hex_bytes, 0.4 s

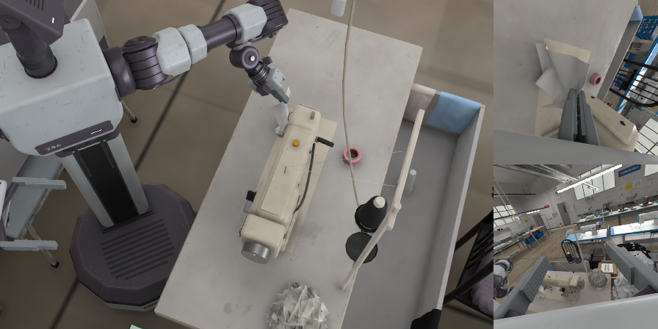R -340 939 363, 100 7 0, 0 3 -100, 104. L 146 1522 980, 62 75 -23, 70 -66 -26, 1. Camera 2419, 1 90 44, 100 -1 0

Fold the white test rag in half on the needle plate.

8008028058008008000007FB82DA477C97ED7F8FFF
